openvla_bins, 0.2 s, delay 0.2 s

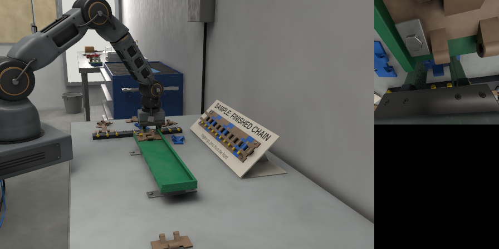R -138 46 1344, -3 96 29, -96 6 -28, 42. Base. Camera 459, 2 -96 -29

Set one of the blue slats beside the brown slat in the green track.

129 115 124 128 128 128 86 128 128 128
